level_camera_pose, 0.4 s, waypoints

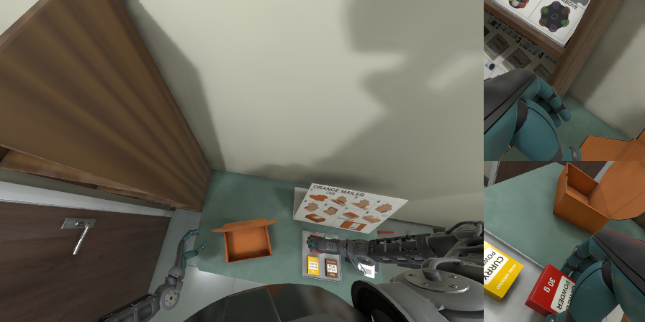R 383 928 -106, -1 100 1, -99 -1 14, 50, tips 15 14 124, 21 79 125, 4 79 125, -12 79 122. L -182 802 -61, 73 50 48, 55 -1 -83, 36, tips 15 -21 125, 21 -72 125, 4 -73 125, -13 -73 122. Base. Head -12 69. Camera 1810, 0 93 36, 100 0 0
R596732223499600501401499514050t500500500i500500500m500500500r500500500 L455701235573550548555499417036t500500500i500500500m500500500r500500500 B500500500 E500500

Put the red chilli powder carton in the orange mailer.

R592720224499600501402499520035t500518497i500490499m500494499r500497499 Lr500499500
